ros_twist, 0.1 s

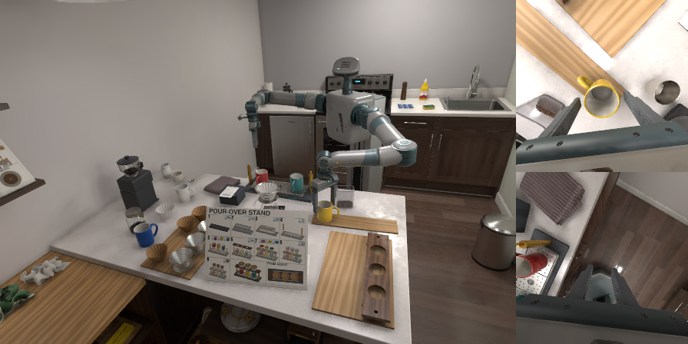R 602 -247 200, 0 0 -100, -46 -89 0, 44. L 530 462 80, 0 0 -100, 99 15 0, 103. Base. Camera 1239 1510 923, -30 -84 -45, -92 38 -10

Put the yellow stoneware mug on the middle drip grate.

right_twist: {linear: {x: 0.000, y: 0.000, z: 0.000}, angular: {x: 0.00, y: 0.00, z: 0.00}}
right_gripper: {position: 0.044}
left_twist: {linear: {x: 0.000, y: 0.001, z: 0.000}, angular: {x: -0.08, y: 0.03, z: 0.00}}
left_gripper: {position: 0.063}
cmd_vel: {linear: {x: 0.000, y: 0.000}, angular: {z: 0.00}}
